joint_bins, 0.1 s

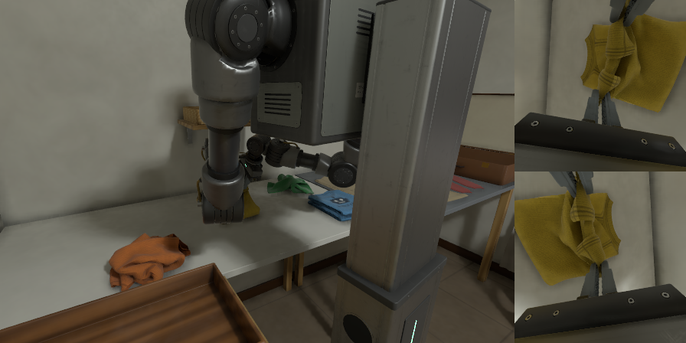R joints 17 4 -38 97 12 -86 -57, 540 -79 860, 44 4 -90, 89 -12 43, 7. L joints 16 -6 -25 92 1 -82 -74, 558 42 860, 42 -17 -89, -89 12 -44, 8. Torso joints 845. Base. Camera -321 495 1234, 77 -57 -29, -60 -80 0

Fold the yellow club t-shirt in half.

129 125 132 118 125 136 126 17 131 127 129 117 127 136 128 18 128 128 128 128
